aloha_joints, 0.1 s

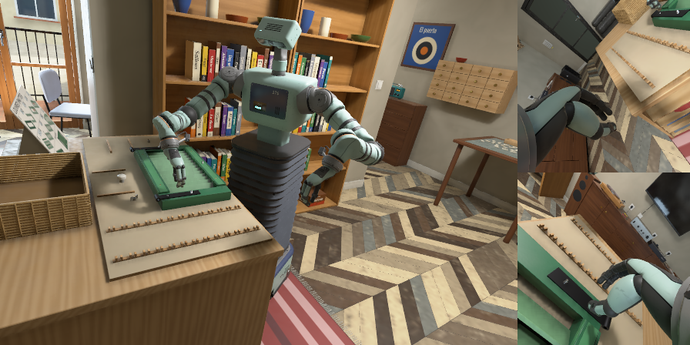R joints 62 18 -27 60 83 -83 -6, 618 -40 103, -1 2 -100, 50 87 1, 32, tips 13 17 104, 20 61 105, 6 61 105. L joints 27 62 -2 97 93 -87 21, 521 401 163, -1 0 -100, -94 34 1, 12, tips 12 -27 104, 20 -51 105, 6 -52 105. Torso joints 255. Base. Camera 1345 621 600, -82 -40 -40, -49 86 13
[0.467, 1.079, -0.043, 1.694, 1.625, -1.520, 0.373, 0.15, 0.012, -0.027, 0.104, 0.020, -0.051, 0.105, 0.006, -0.052, 0.105, 1.082, 0.319, -0.473, 1.054, 1.453, -1.446, -0.108, 0.39, 0.013, 0.017, 0.104, 0.020, 0.061, 0.105, 0.006, 0.061, 0.105, 0.255, 0.000, 0.000, 0.000]

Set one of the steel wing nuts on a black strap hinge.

[0.467, 1.079, -0.043, 1.694, 1.625, -1.520, 0.373, 0.14, 0.013, -0.027, 0.104, 0.020, -0.051, 0.105, 0.006, -0.052, 0.105, 1.090, 0.325, -0.472, 1.065, 1.462, -1.462, -0.089, 0.39, 0.013, 0.017, 0.104, 0.020, 0.061, 0.105, 0.006, 0.061, 0.105, 0.255, 0.000, 0.000, 0.000]
